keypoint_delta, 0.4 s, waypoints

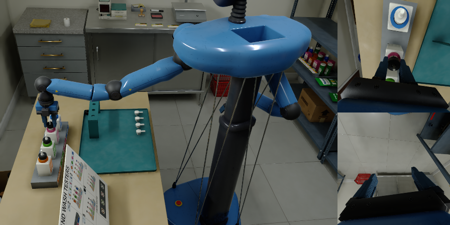R 454 1142 1676, -22 85 47, -90 0 -43, 94. L -511 1006 1259, -1 100 0, 100 1 9, 32. Base. Camera 1160, 4 58 81, 100 -7 0

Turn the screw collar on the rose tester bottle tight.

R500500500 L503501498460501484535501521 B500500500
